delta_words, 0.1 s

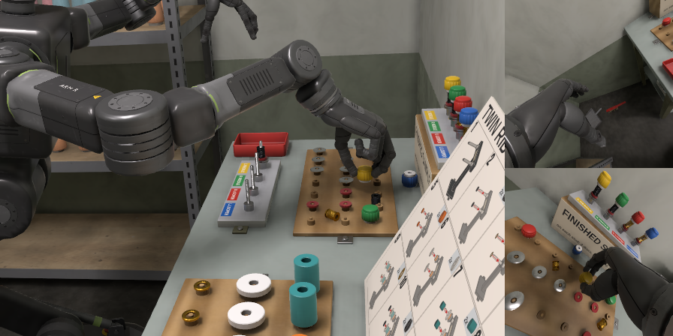R 160 453 1040, 4 100 0, 100 -4 -7, 20, tips 15 30 124, 24 66 125, 6 65 125, -10 40 61, -21 40 55. L -79 312 1563, 0 100 0, -99 0 -12, 96, tips 15 12 123, 21 -106 124, 4 -106 125, -13 -107 122, -28 -104 102. Base. Camera 508, -3 39 92, 100 7 0

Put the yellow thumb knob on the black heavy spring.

R left 41 up 11 away 31 ccw 12 close 15t501516495i499492498m500492497r500500498l500500498 L right 0 B500500500
